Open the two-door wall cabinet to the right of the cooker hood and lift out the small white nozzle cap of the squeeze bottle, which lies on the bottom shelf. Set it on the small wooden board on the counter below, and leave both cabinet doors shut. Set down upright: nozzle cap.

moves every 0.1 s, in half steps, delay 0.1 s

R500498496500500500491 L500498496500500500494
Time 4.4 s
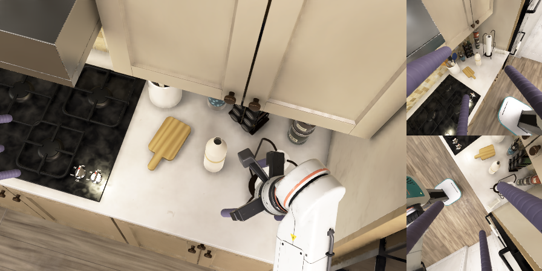C567 R534725311479595521505479598116e539728222 L406729339580548536543495410116e294770290

R502500498502502502500 L506500499
R504502500504504504482 L514502501502498500489
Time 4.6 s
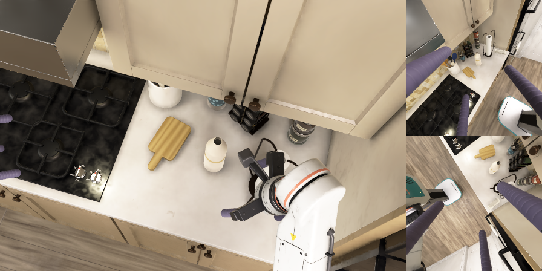C567 R534725311479595522505479598112e539728222 L406729339580548536543495410112e294770290

R508508503505506507500 L530508507504494500500
R514512505511508511491 L547514512508490499494
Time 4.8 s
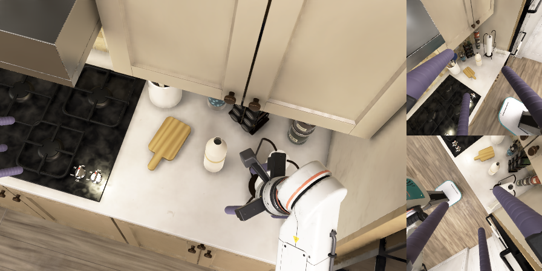C567 R534725311478595524507478597098e541729222 L408729339580548537544496411105e295770290

R521518510515512515500 L566520520510488499500
R527522512518516520492 L582526525512486499495
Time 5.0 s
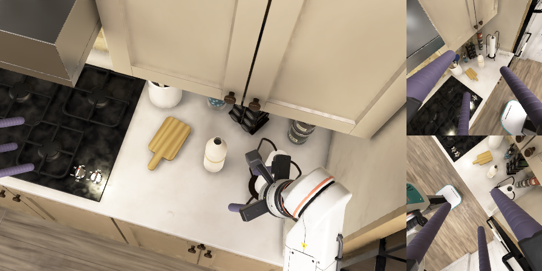C567 R535727312474592529512473596089e545732221 L414732342578546542548499412099e296769291

R527524516520518522500e573578492 L592528528512484497500
R529524517522518524491e573588496 L594530528514482497494
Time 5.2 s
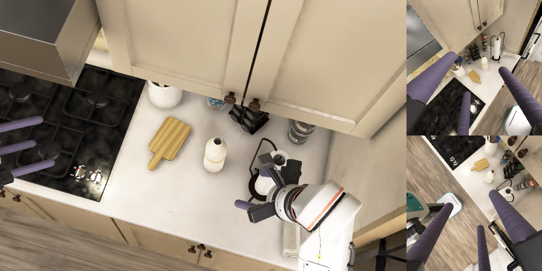C567 R538730314470588537520468593081e552739219 L424735345576544548553502415094e299766293

R529522517522520524500e561582487 L594530530514482497500
R527520514522520524491 L592528530514482497495
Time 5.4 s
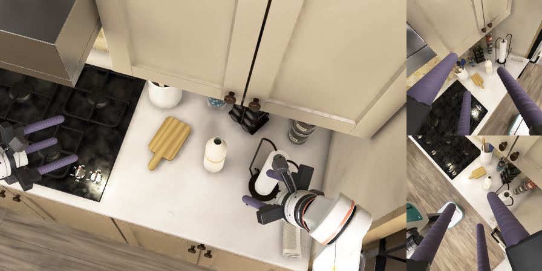C567 R542733317465581546530463588072e560748219 L434738349572541556559506419088e303762296

R523520514522520524500 L590528528514482497500
R525520516522520524496 L590530528514482497494
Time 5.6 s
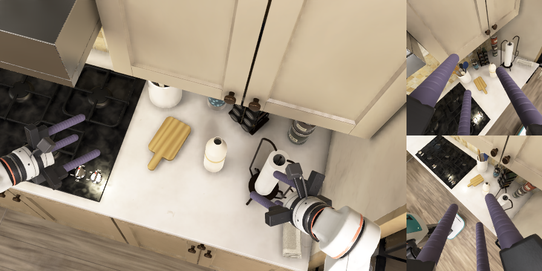C567 R545735319462574556540459582062e566757216 L445742352569537562564509424083e309757300

R527520516522518524500 L592530530514482497500
R527520516520518522500 L591530532514482495495
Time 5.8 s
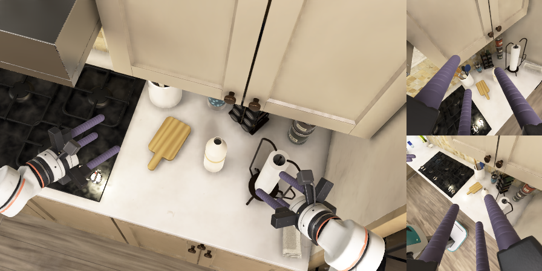C567 R548738321460565565550456575058e570765212 L455745355565534568569513429077e317752303

R523518514518516520500 L589530532514482495500
R517514512517514518500 L588528532516482497494e612468530
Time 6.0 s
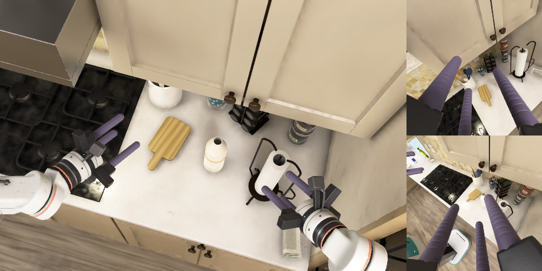C567 R552740323460557572558456568058e573772209 L466749359561529574573515434072e328746306

R511508507513510513500 L588526532516482497500
R504504504507506509500 L588528532514482497494
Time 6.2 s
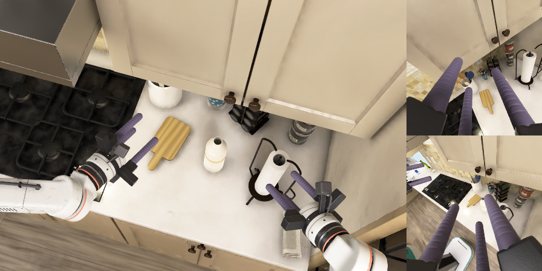C567 R554742324460550577564456562058e574778206 L477752363556524579578519440066e339743309

R500500502 L586528530514482497500
R498498500502502500500 L584526530514482497500
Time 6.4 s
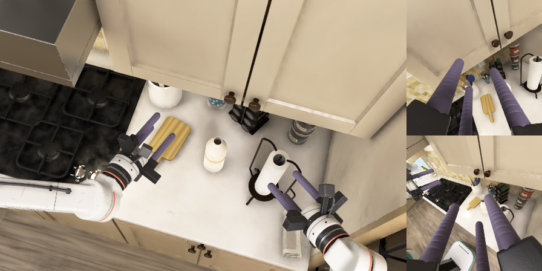C567 R555742325460547579567456560058e575781205 L487756366551520584581521446060e353740311

R496498498 L584526530514482497495
L584526530514482497500e634518506
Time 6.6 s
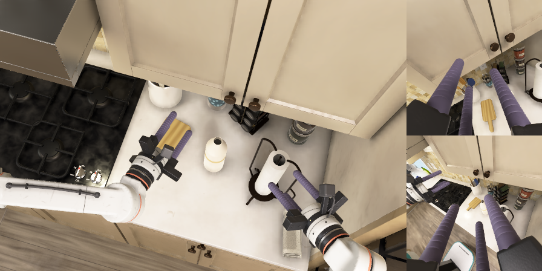C567 R555742325461547579567456560058e575781204 L497759370545516588585523452056e366738312

L584526528514482497497e632528502
L582526527514482495500
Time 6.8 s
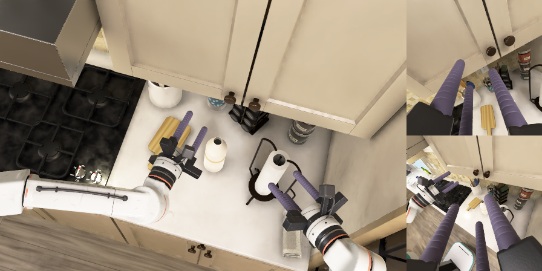C567 R555742324461547579567456559058e575781204 L507763373539511591588524459052e380740312

L574524525512484497500
L562518520510486497500
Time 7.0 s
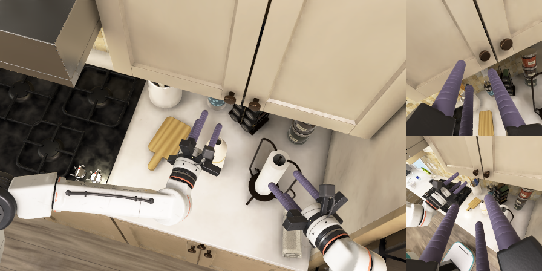C567 R555743325461547579567456560058e575781204 L516766376533506594591525466052e395743311

L545512516508488497500
L525506510506494499500
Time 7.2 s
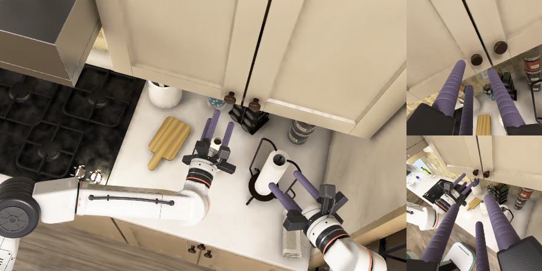C567 R555743325461547579567456560058e575781204 L524768378529502596592525471052e406746309

L510502505504496500500
hold
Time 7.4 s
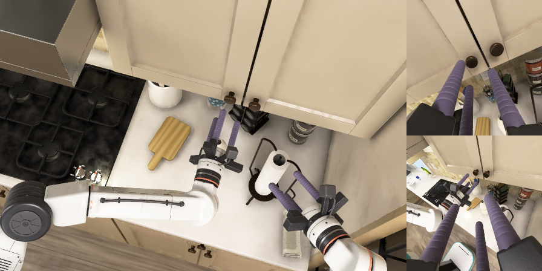C567 R555743325461547579567456560058e575781204 L526769379527500596593526474052e411749308

hold
L496496500
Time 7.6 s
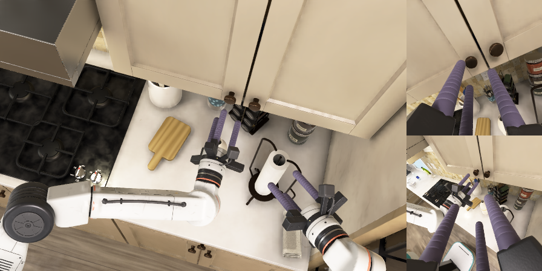C567 R555742325461547579567456560058e575781204 L526769379526500596593526475052e413750307

hold
hold
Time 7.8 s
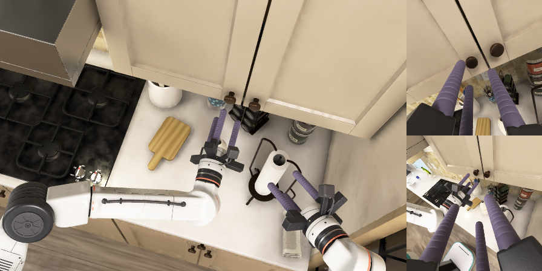C567 R555742325461547579567456560058e575781204 L526769379526500596593526475052e413750307

hold
R494496495 L492496497
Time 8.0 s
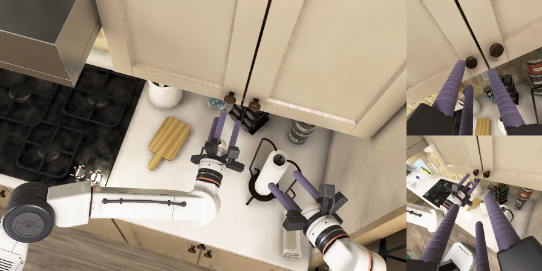C567 R555742325461547579567456560058e575781204 L527769379526500596593526475052e413750307

R492496495
hold
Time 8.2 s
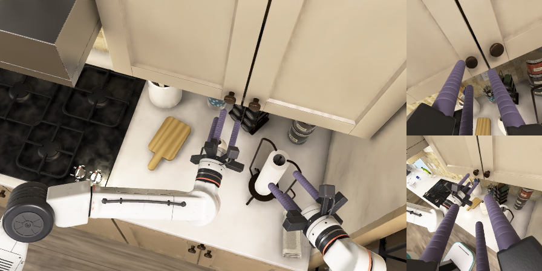C567 R555742324461547579567456560058e575781204 L526769379526500596593526475052e413750307

hold
hold
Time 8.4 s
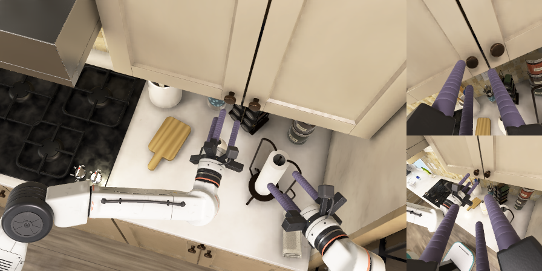C567 R554742324461547579567456560058e575781204 L526769379526500596593526475052e413749307

L499496508
L500492520
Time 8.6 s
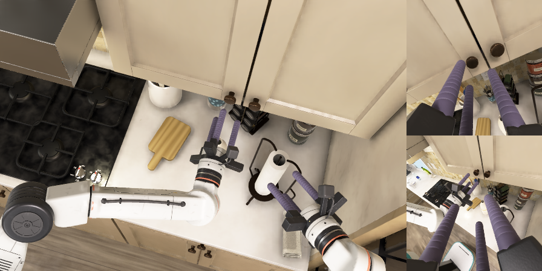C567 R554742324461547579567456560058e575781204 L526769379526500596593526475052e413749307

L503490536
L506490547
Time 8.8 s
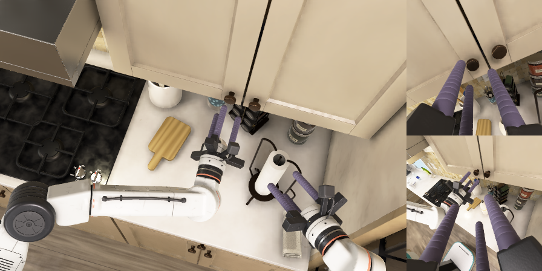C567 R554742324461547579567456560058e575781204 L527768383526500597593526475052e413751308

L508492547
L507494539
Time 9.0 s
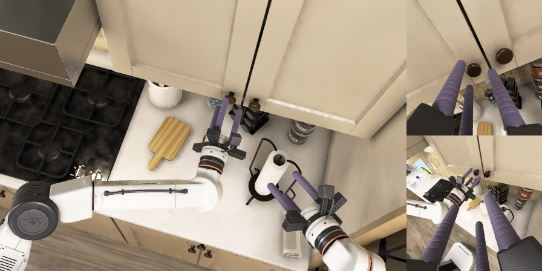C567 R554742324461547579567456560058e575781204 L528767389526500597593526475052e414753309

L504494524
L501496512
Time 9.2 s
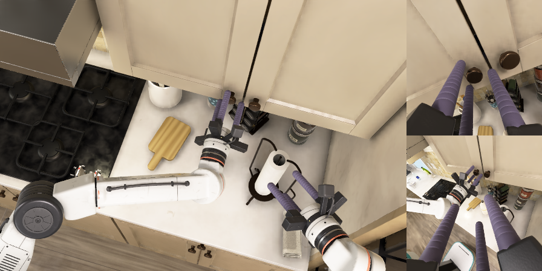C567 R555742325461547579567456560058e575781204 L529767393526500597593526475052e416756310

hold
hold
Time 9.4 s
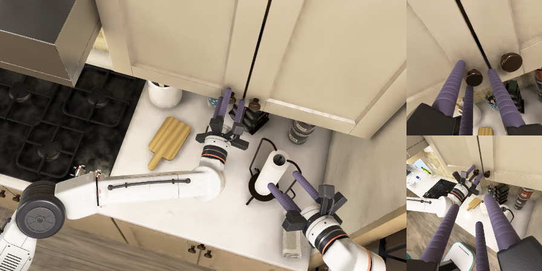C567 R554742324461547579567456560058e575781204 L530767394526500597593526475052e417757310

L494496499500500498460
L496496500500500500460
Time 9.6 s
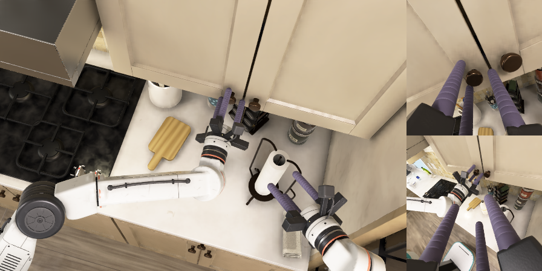C567 R554742324461547579567456560058e575781204 L530767394526500597593526475052e416757310

L496498498500500500460
hold
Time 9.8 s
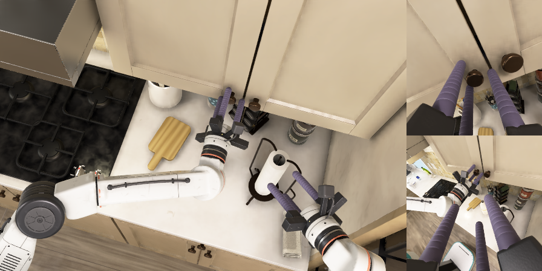C567 R554742324461547579567456560058e575781204 L530767394526500597593526475043e416757310

L496496498500500500468
hold
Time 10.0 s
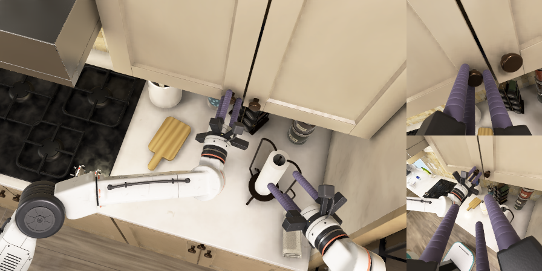C567 R554742324461547579567456560058e575781204 L530767394526500596593526474032e416757311

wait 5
L494494495
hold
hold
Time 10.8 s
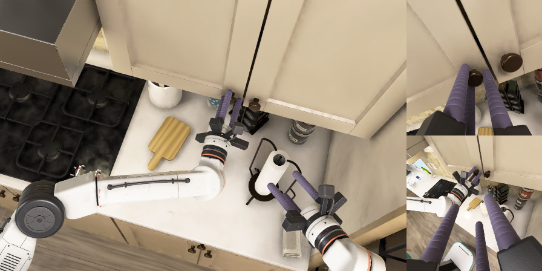C567 R555742324461547579567456560058e575781204 L530767394526500596593526474032e416757310

hold
L493494489500502500500
L492494481500506500500
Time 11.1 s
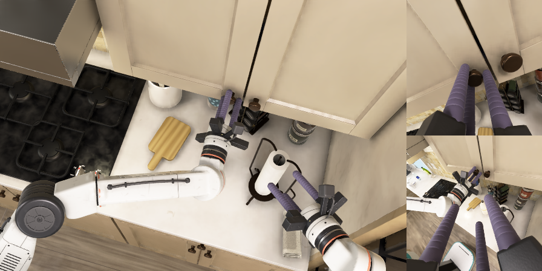C567 R555742324461547579567456560058e575781204 L530767394526500596593526474032e416757310

L487494467500510500500
L480494450500514500500
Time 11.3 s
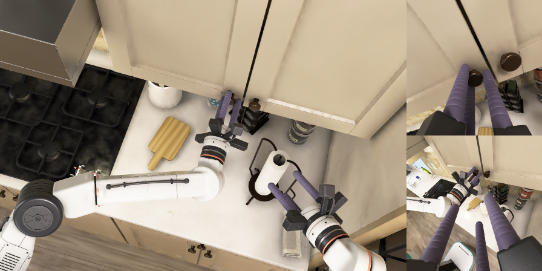C567 R555743325461547579567456560058e575781204 L529767393528500596593526473032e415756311

L472494433500520500500
L466494427500524500500
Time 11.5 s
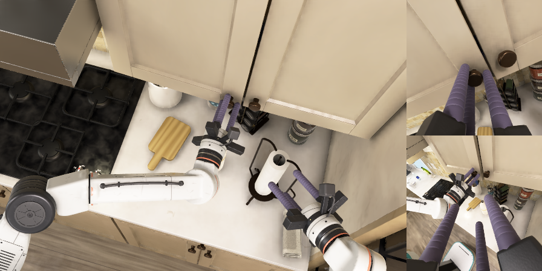C567 R555743325461547579567456560058e575781204 L528767389533500594591526468032e409753312

L460494426500524500500
L456494426500524500500
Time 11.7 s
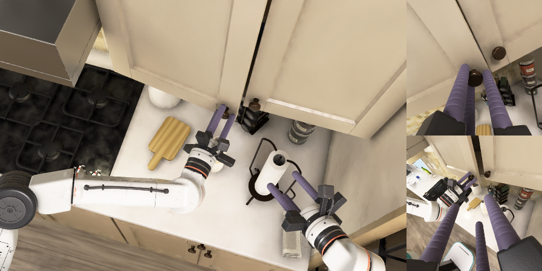C567 R554742324461547579567456560058e575781204 L525767381543500590587526459032e400749314

L452494427500526500500
R496498500 L446494427500528500500
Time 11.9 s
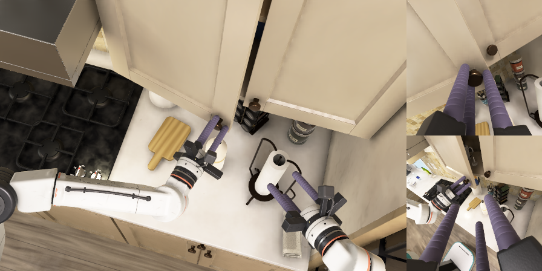C567 R554742324461547579567456560058e575781204 L520767372552500586583526450032e390747316

R490498503 L442494429500528500500
R481500510500502498500 L438494432500528500500
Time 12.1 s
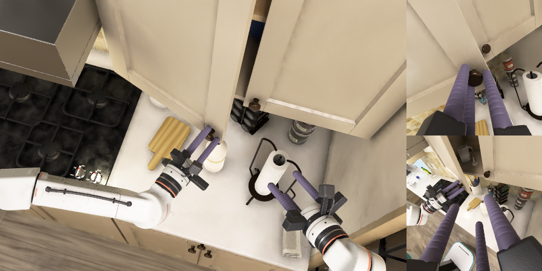C567 R555742325461547579567456560058e575781204 L515767365561500579577526441032e379746318

R470504523501504494500 L435494436500528500500
R461506535501504492500 L431494440500528500500
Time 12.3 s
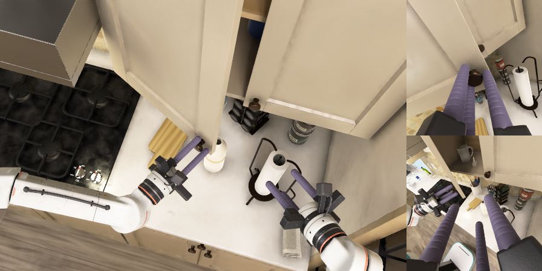C567 R553743326461547579567456559058e575781205 L508767357570500572569526433032e367747319

R448508548503506490500 L429494443500528500500e394528499
R439510557503508490500 L424494447500528500500e392534490
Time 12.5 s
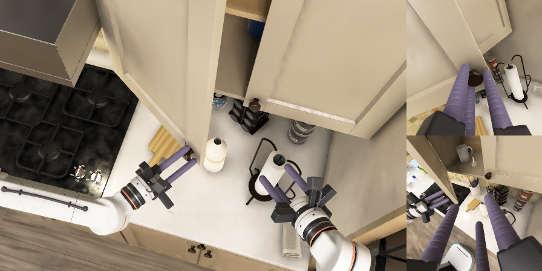C567 R549743330464548580567453558058e575779207 L501767351578500563561526425032e354750320

R432510560503508488500 L422494451500528498500e389542486
R432512562503508488500 L420494455502526498500e390548478
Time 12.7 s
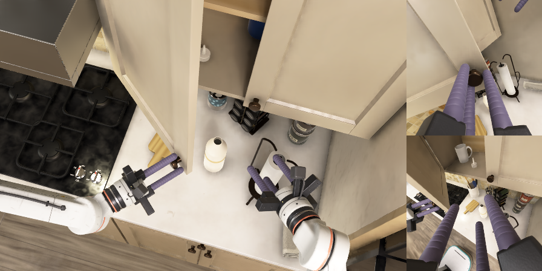C567 R543745337468549581566450556058e574776209 L493767345584501554552526418032e342754319

R432512562503508488500 L419494461502526498500
R434510560503508488500 L419494465502526498500
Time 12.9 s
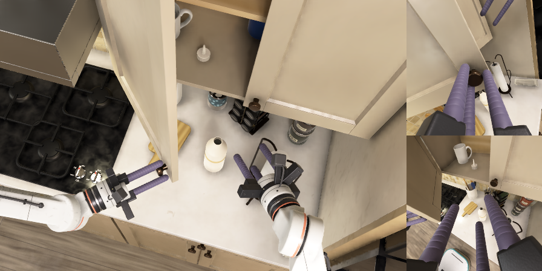C567 R536746344473550582566447554058e573772214 L484767340590500544543526413032e329759316

R437508557503508488500 L418494471500526500500
R439510557503508488500 L420494475500526500500
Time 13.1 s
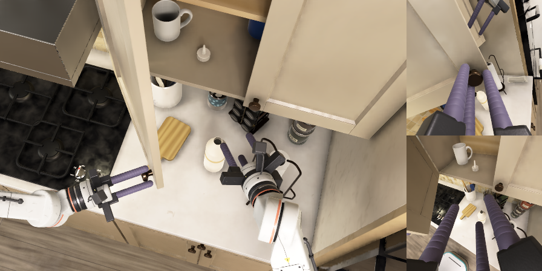C567 R528748351477550584565444551058e571767219 L475767337594500534533526409032e317765312

R441510555503508488500 L426494479502522498500
R443510551503508490500 L431494484502520498500
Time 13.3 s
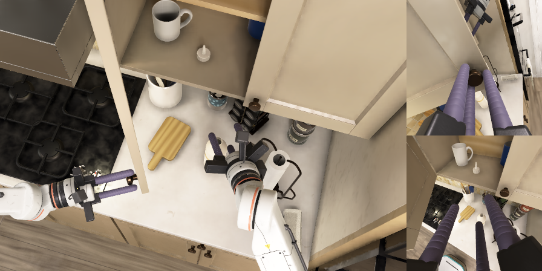C567 R522749358482550584564440549058e568762224 L467767334597501524523525406032e307768305

R450508548503508492500 L439494488500518498500
R456506540503506492500 L449494491500516498500
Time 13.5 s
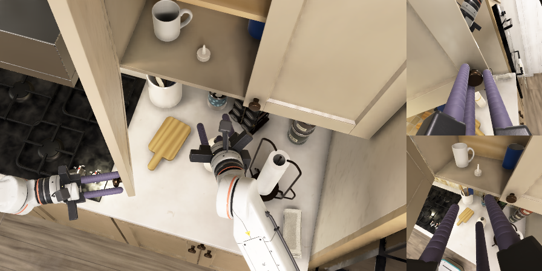C567 R515751365487551585563438547058e564758229 L459767333599501515515526404032e301769298

R465504531503504492500 L461494492500512498500
R478502518 L474494494500508498500
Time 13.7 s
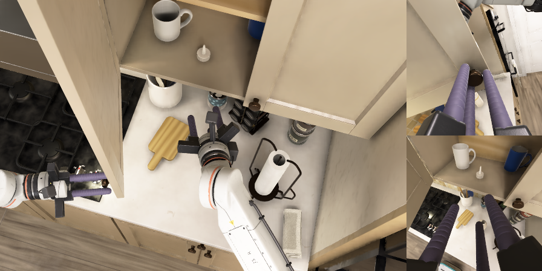C567 R510752370490551586562436545058e561754234 L453767332600500508508526404032e297770293

R489500507502502498500 L486494495
hold
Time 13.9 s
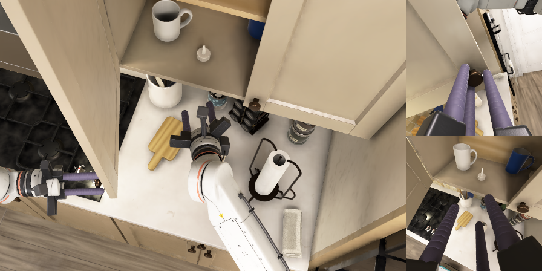C567 R507752373492550586561434544058e559752237 L450767332600500505505525403032e295771291

R500498496
R500498496500500500500 L500494496500500500500
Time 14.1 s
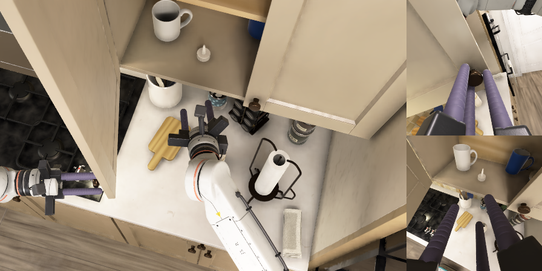C567 R507753373493550586561434543058e559752237 L449767332600500505504525403032e295771291

hold
hold
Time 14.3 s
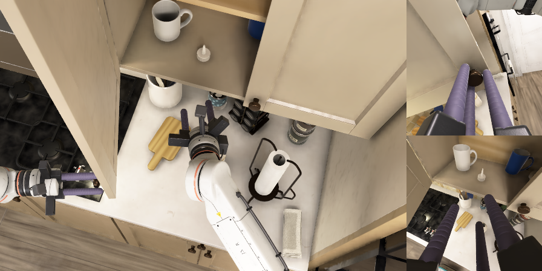C567 R507753374493550586561434543058e559752237 L449767332600500505505525403032e295771291

hold
hold
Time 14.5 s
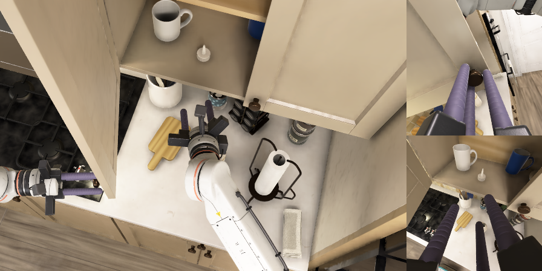C567 R507753374493550586561434543058e558752237 L449767332600500505504525403032e295771291

R503496492
hold
hold
